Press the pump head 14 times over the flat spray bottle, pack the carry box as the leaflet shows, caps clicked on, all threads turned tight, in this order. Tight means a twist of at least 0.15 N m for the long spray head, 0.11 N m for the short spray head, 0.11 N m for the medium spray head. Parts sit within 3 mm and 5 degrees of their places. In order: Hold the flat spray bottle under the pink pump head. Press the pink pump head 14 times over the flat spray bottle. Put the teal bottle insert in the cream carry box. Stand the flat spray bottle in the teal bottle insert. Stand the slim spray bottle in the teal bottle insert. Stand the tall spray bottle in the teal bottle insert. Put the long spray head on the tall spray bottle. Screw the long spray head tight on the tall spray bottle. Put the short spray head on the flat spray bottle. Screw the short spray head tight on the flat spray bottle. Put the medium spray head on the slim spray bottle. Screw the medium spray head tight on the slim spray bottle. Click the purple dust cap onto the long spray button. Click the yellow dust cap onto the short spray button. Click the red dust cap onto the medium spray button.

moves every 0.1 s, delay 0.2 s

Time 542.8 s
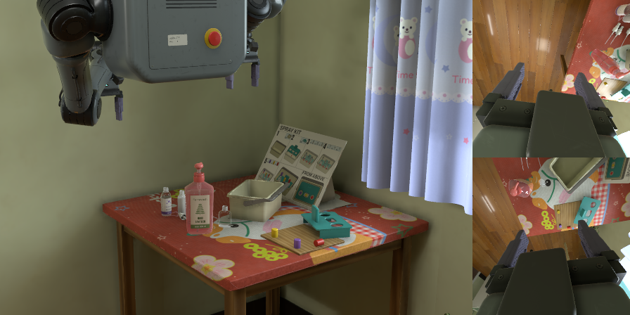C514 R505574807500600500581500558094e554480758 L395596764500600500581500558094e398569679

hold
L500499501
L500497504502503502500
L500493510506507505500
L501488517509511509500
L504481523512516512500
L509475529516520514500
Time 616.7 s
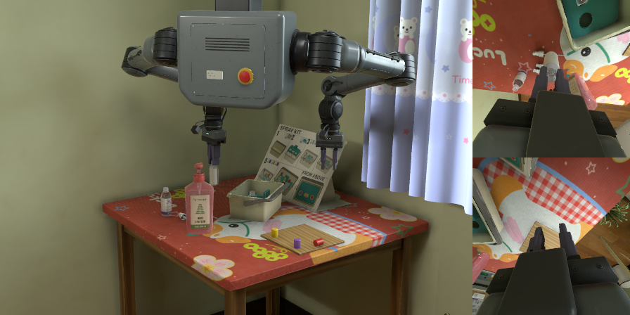C514 R583651826500600500598500479030e630556776 L481651842500600499557499418017e410556845

L548502493500493500500e554496513
L541510494500494500500e547499508
L531518496500496500500
L516524497500498500500
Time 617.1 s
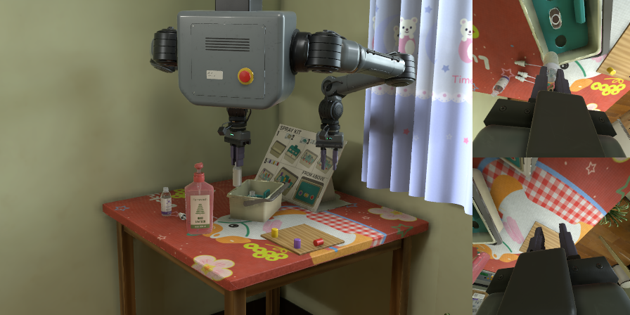C514 R583651826500600500598500479030e630556776 L505652839500600500567500425017e440553854

L505524498500499499500
L500517500
L500510501
L500506500
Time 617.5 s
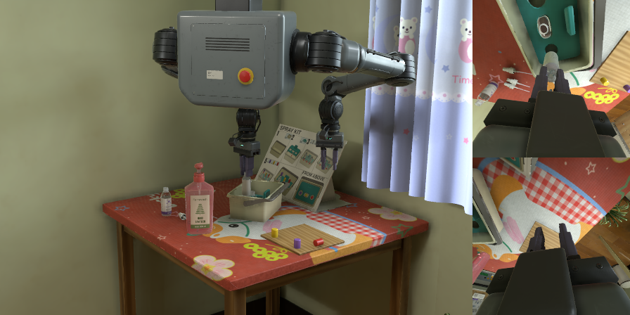C514 R583651826500600500598500479030e630556776 L509662838500600499568500427017e445560853

hold
hold
hold
hold
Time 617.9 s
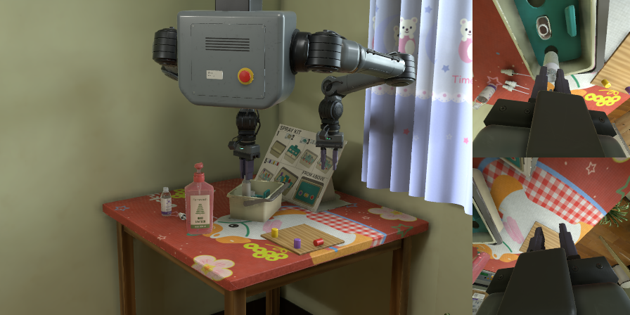C514 R583651826500600500598500479030e630556776 L509663838500600499568500427017e445561853

L500510501
L500520501
L500520500
L500515500
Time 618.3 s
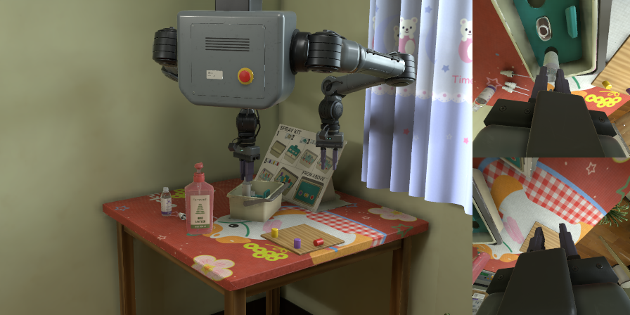C514 R583651826500600500598500479030e630556776 L509668838500600499568500427017e446563852

L499515500
L499517500500499500500e505506498
L500519500
L501518501500499500500
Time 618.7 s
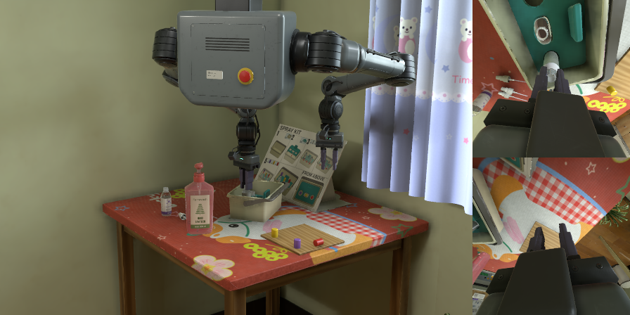C514 R583651826500600500598500479030e630556776 L509675838500600499569500427017e447567851

L500511500
L500503500
hold
hold
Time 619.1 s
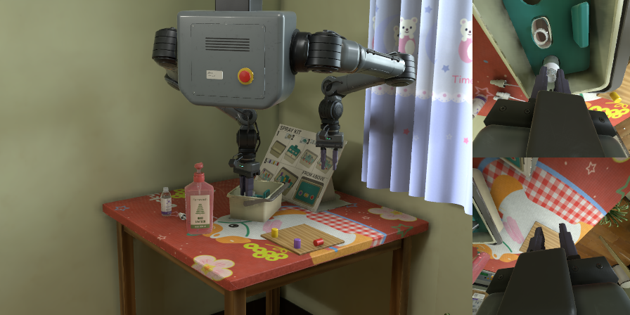C514 R583651826500600500598500479030e630556776 L509680838500600499569500428017e448569850

L500501500501500500515
hold
hold
hold
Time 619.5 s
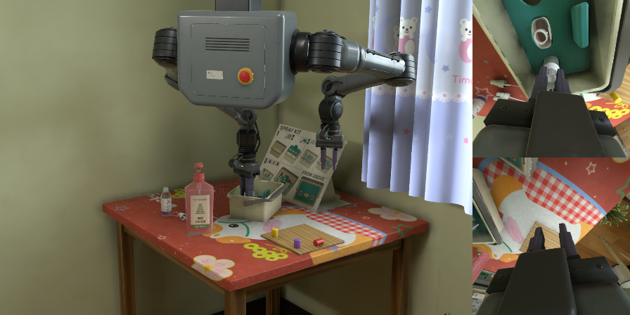C514 R583651826500600500598500479030e630556776 L509680838500600500569500428017e448569850

hold
hold
L499496500
L499482500
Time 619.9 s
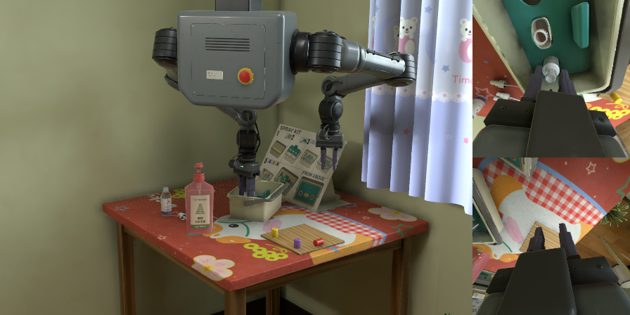C514 R583651826500600500598500479030e630556776 L509680838500600500569500428032e449570850

L495469501499501500514
L480471503499505500500
L464482503500509500500e465481503
L454491502500512500500e459482500
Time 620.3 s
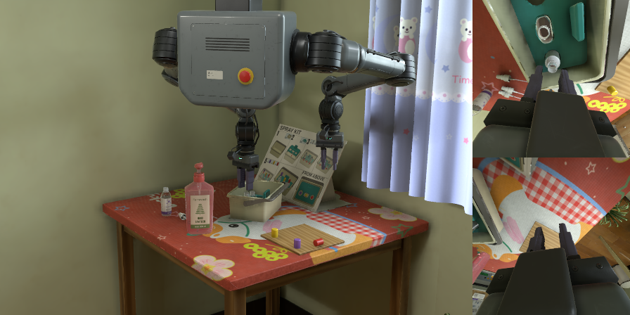C514 R583651826500600500598500479030e630556776 L505670839500600500567500426039e442564851

L451495502500512500500
L451497503500512500500
L450497503500513500500
L451497503500513500500
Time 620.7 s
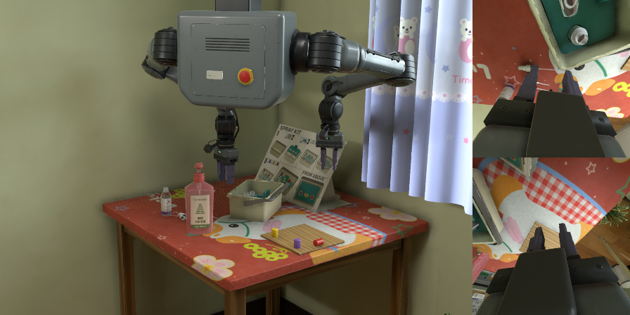C514 R583651826500600500598500479030e630556776 L484667840500600500552500415046e423557850

L450497503500512500500e458486482
L451497503500512500500
L451496503500512500500
L451497502500512500500
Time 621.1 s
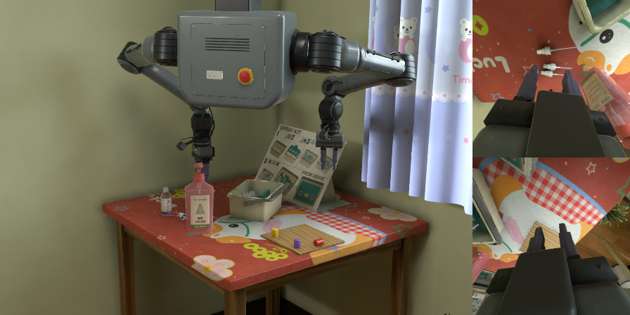C514 R583651826500600500598500479030e630556776 L462666841500600500535500406046e402551841

L452497503500512500500e460494466
L457497503500512500500
L463497502500510501500
L475498502500506501500
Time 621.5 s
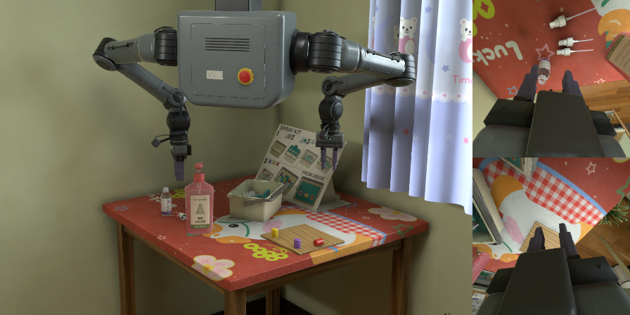C514 R583651826500600500598500479030e630556776 L444664842500600500519500402046e389548831

L486499501500504500500
L493500501
L496500500
hold
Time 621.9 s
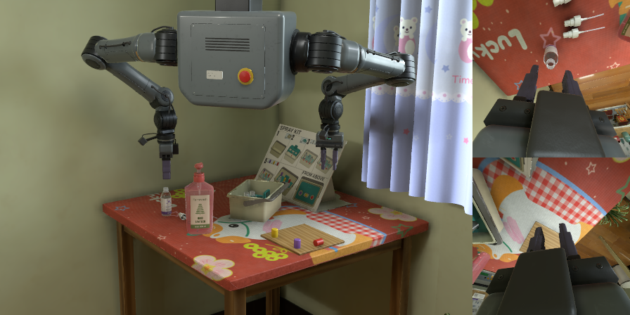C514 R583651826500600500598500479030e630556776 L434663843500600500510500401046e381546822

hold
hold
L499511500
L499522500
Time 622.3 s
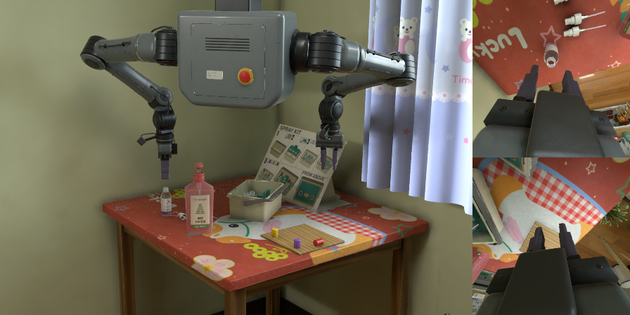C514 R583651826500600500598500479030e630556776 L433663843500600500510500401046e380546821

L500524500
L500520500
L500517500
L500515500
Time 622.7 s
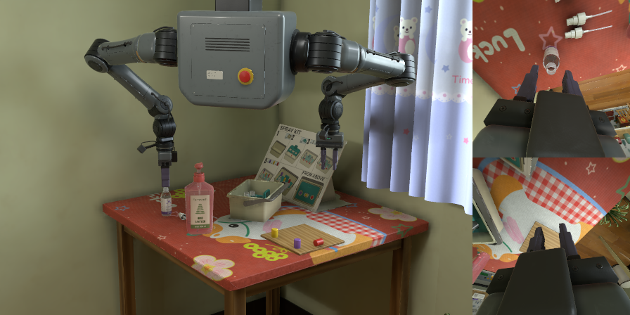C514 R583651826500600500598500479030e630556776 L433673843500600500510500401046e384550825

L500509500e501506500
hold
hold
L500500501500500500460
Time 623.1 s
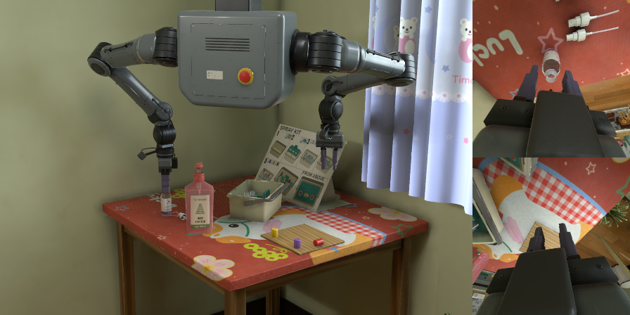C514 R583651826500600500598500479030e630556776 L433677843500600500510500401046e385552826

L500500500500500500460
L500500500500500500460
hold
hold
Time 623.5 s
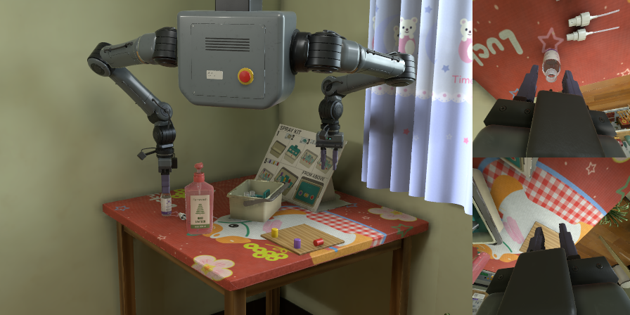C514 R583651826500600500598500479030e630556776 L433677843500600500510500401046e385552826

L500500500500501500467
hold
hold
hold
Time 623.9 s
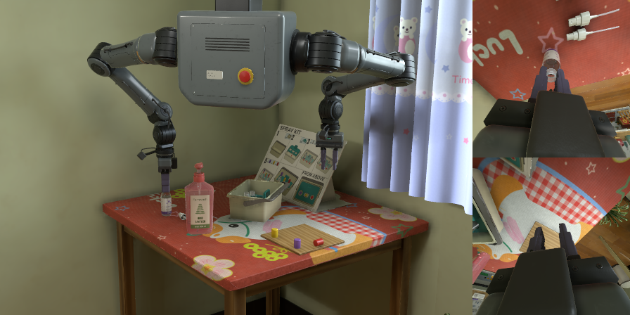C514 R583651826500600500598500479030e630556776 L433677843500600500509500400018e385552826

hold
hold
hold
hold
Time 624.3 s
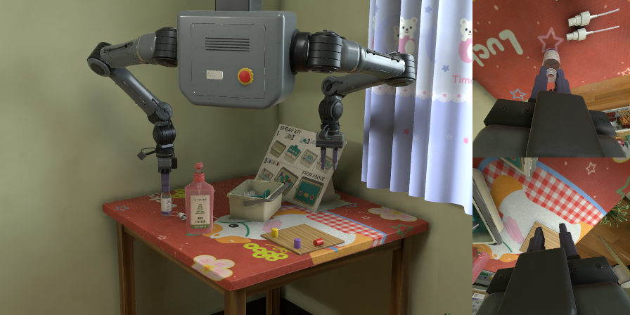C514 R583651826500600500598500479030e630556776 L433677843500600500509500400018e385552826

hold
L502483500500499500500
L504467501
L510460504500498500500
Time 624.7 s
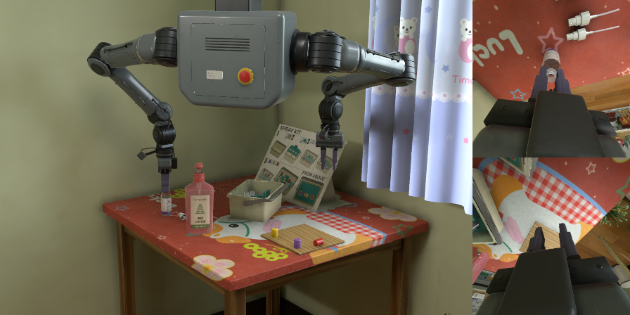C514 R583651826500600500598500479030e630556776 L433674843500600500510500400018e384551825

L520460506500496500500
L530462508500495500500
L537466510500494500500
L542472511499492500500
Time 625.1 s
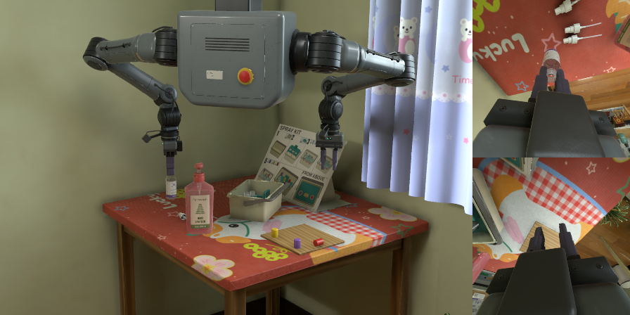C514 R583651826500600500598500479030e630556776 L439659845500600500514500401018e382547823

L545478512499491500500e535496533
L548486513500491500500
L550493514500491500500
L551498514500491500500
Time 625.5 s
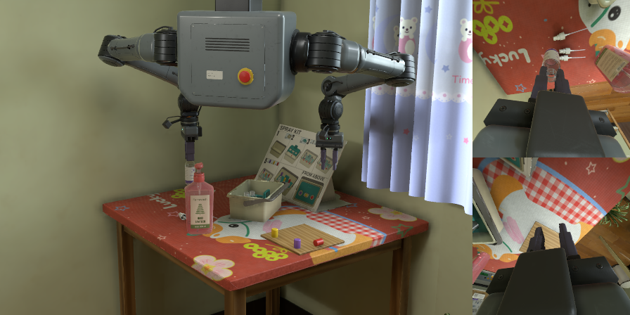C514 R583651826500600500598500479030e630556776 L461647851500600500528500404018e396545838

L551500514500491500500
L550500514500491500500
L550500513500491500500e549503518
L550500513501491500500e548503514
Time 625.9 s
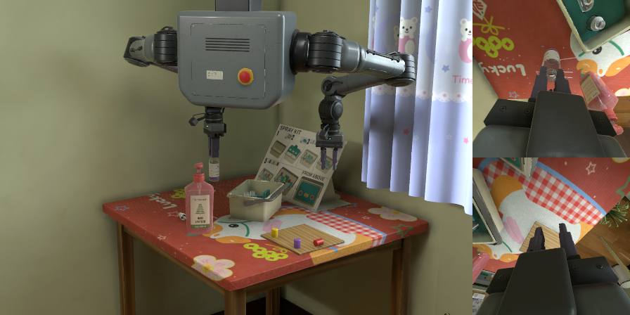C514 R583651826500600500598500479030e630556776 L483647857500600499541500409018e417548849

L551499514501490499500e549503511
L550500514500490499500
L549501514500491500500
L542509511500493500500
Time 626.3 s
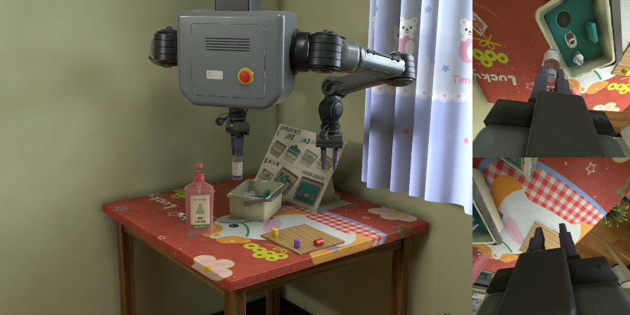C514 R583651826500600500598500479030e630556776 L503647862500600500553500415018e433549854

L533518508501494500500
L517523505
L505524502
L499519501500500499500
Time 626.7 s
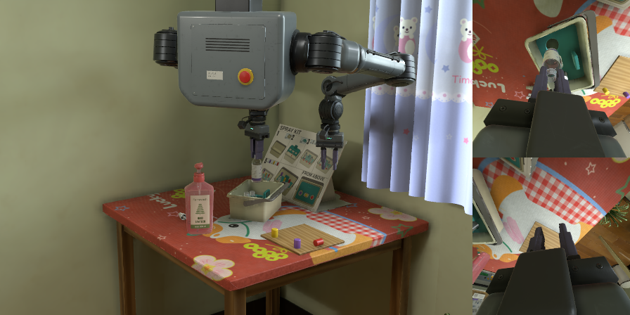C514 R583651826500600500598500479030e630556776 L520653867500600500561500421018e455555854

L499511500
L500505500500500500500
L500503500
hold
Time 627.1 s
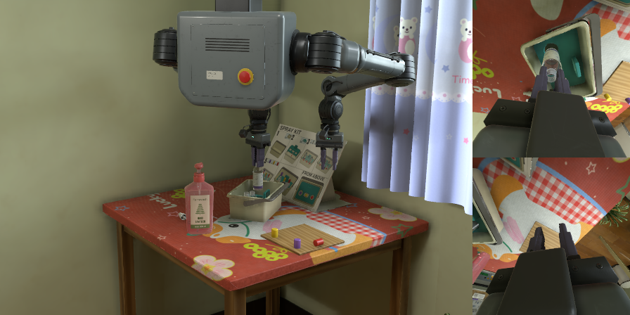C514 R583651826500600500598500479030e630556776 L520659867500600500562500421018e456558853

hold
hold
hold
L500510501
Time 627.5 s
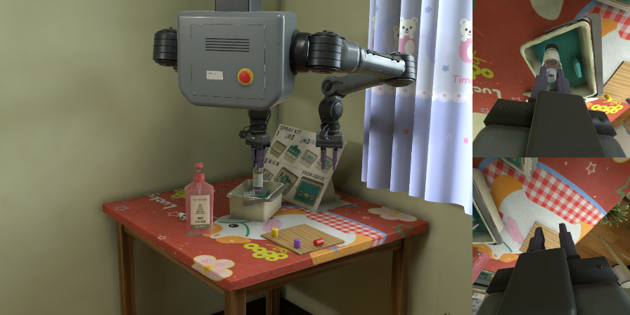C514 R583651826500600500598500479030e630556776 L520660867500600500562500421018e456559853

L500520501
L500522499
L500517500e506506497
L499514501500499500500
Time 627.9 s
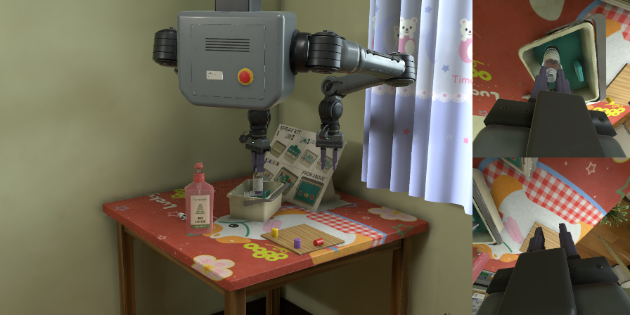C514 R583651826500600500598500479030e630556776 L520666867500600500561500421018e457562852

L499514501
L498517500500499500500
L499517501
L500511500
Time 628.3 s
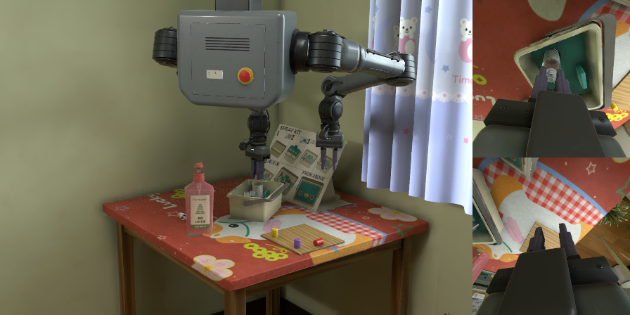C514 R583651826500600500598500479030e630556776 L520673867500600500563500422018e459565850

L500503500
hold
hold
L500500500500500500515
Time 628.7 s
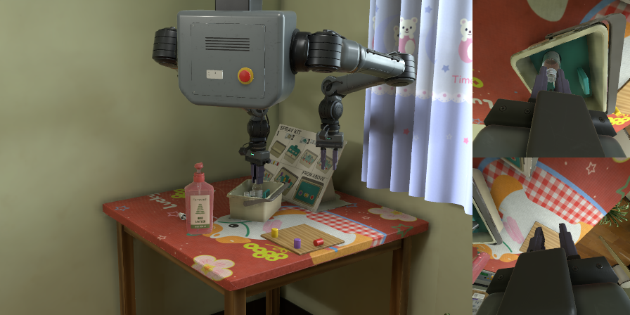C514 R583651826500600500598500479030e630556776 L520676867500600500563500422018e460567850

hold
hold
hold
hold
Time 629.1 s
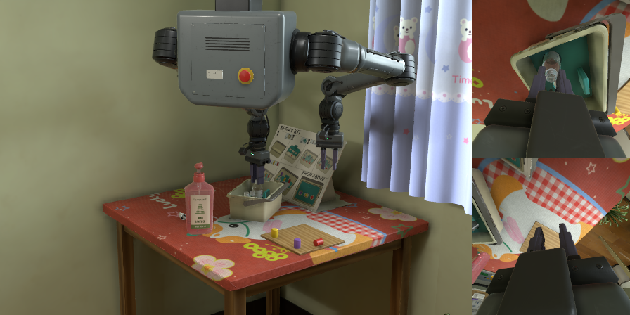C514 R583651826500600500598500479030e630556776 L520676867500600500563500422033e460567850

hold
L500490500
L499473499500499500500
L493468499498495499511
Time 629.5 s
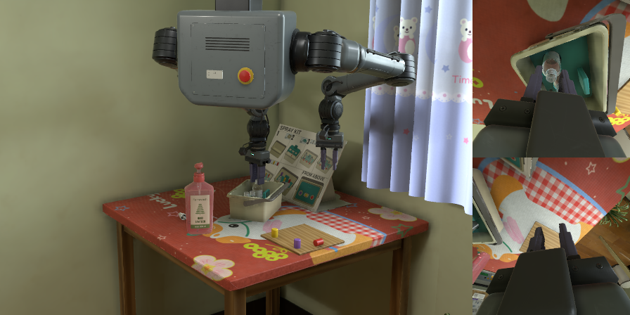C514 R583651826500600500598500479030e630556776 L520676867500600500563500422033e460567850

L486479496495489497500
L481491493493485496500e470497503
L480498492492484496500
L481499493492484496500
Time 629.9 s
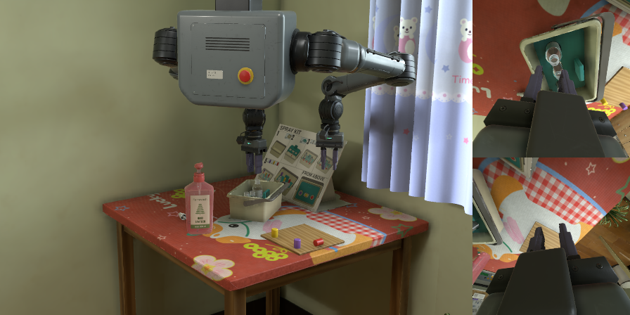C514 R583651826500600500598500479030e630556776 L516665866504600496571494430033e452562852

L480500492492484497500
L480500492491485497500
L480500493491485497500
L481499493491485498500
